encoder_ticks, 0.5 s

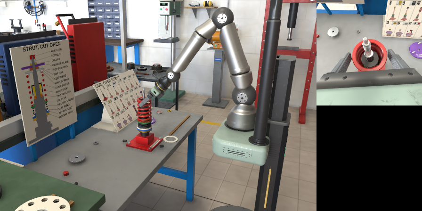R joints -2 14 9 133 10 -12 -11, 547 95 975, 70 13 -70, 18 -98 0, 94. Torso joints 502. Base. Camera -172 1387 1483, 41 -84 -34, -90 -44 -1
2025,2208,2155,3558,2161,1910,1925,94,502,0,0,2048

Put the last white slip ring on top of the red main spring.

2057,2125,2171,3621,2141,1976,1953,94,502,0,0,2048
